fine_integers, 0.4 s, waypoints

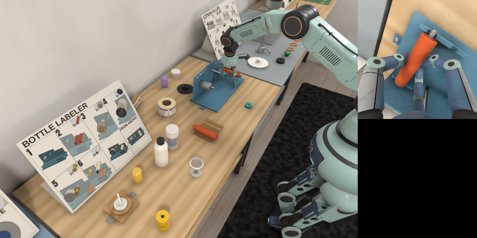R 479 -456 52, -11 -25 -96, 37 89 -27, 23, tips 0 -27 146, 11 11 143, -11 11 143. Base. Camera 522 783 844, 14 -71 -69, -98 -20 1
47925,-45620,5197,-6014,-29982,4201,2281,0,-2681,14632,1149,1060,14286,-1142,1087,14255,0,0,0

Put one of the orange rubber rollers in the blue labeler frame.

47876,-45615,4034,-6027,-30003,4220,744,0,-1424,14173,631,342,13934,-672,364,13929,-21,2,0
